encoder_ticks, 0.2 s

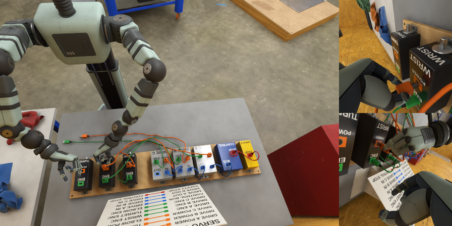R joints 115 -10 -8 78 -46 17 -110, 658 -21 1019, 86 12 -49, -23 96 -16, 20, tips 12 16 104, 12 62 105, 5 36 62, -8 34 55. L joints 96 29 41 92 -13 12 -140, 604 73 928, 75 0 -66, 0 100 -1, 7, tips 12 -24 104, 13 -49 105, 6 -38 53, -9 -36 47. Torso joints 815. Base. Camera 828 319 1778, -48 9 -87, 12 99 4
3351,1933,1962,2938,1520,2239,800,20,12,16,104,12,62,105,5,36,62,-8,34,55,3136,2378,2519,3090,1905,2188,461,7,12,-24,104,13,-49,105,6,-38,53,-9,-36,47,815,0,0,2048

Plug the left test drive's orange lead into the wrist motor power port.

3350,1933,1962,2936,1521,2238,801,20,12,16,104,12,62,106,5,37,62,-8,34,55,3126,2374,2516,3080,1897,2187,458,0,12,-37,101,15,-37,101,6,-37,53,-9,-36,47,815,0,0,2048
